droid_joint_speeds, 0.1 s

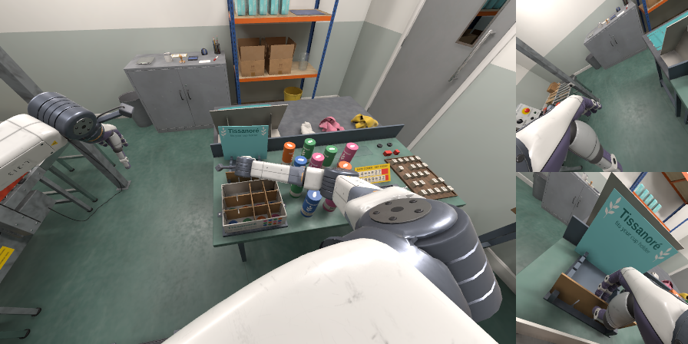R joints 38 37 -58 86 8 -71 80, 621 -280 82, 10 -6 -99, 86 -50 12, 16, tips 15 31 124, 24 63 125, 6 62 125, -10 40 66, -21 39 60. L joints 87 28 -83 81 -124 74 -124, 692 108 350, 0 0 -100, -100 0 0, 96, tips 15 12 123, 21 -106 124, 4 -106 125, -13 -107 122, -28 -104 102. Torso joints 828. Base. Camera 116 -41 736, 55 -35 -76, -53 -85 0

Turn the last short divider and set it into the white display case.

[0.01, -0.02, 0.00, -0.03, 0.00, 0.01, 0.00, 0.89, 0.000, 0.029, 0.000, -0.001, -0.046, 0.000, 0.000, -0.051, 0.000, 0.000, 0.000, 0.000, 0.000, 0.000, 0.000, 0.00, 0.00, 0.00, -0.01, 0.00, 0.00, -0.01, 0.00, 0.000, 0.000, 0.000, 0.000, 0.000, 0.000, 0.000, 0.000, 0.000, 0.000, 0.000, 0.000, 0.000, 0.000, 0.000, 0.000, 0.000, 0.000, 0.00]
